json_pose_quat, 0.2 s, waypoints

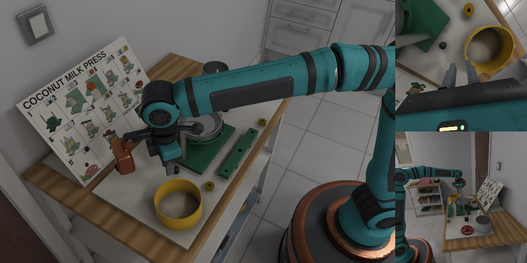R 576 493 120, 0 0 -100, -89 45 0, 24. Camera 183 838 792, 44 -53 -72, -77 -64 0
{"arm": {"position": [0.576, 0.493, 0.120], "rotation": [0.002, 0.525, -0.851, 0.000], "gripper": 0.024}}

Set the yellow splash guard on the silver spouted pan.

{"arm": {"position": [0.565, 0.505, 0.101], "rotation": [0.003, 0.562, -0.827, 0.001]}}
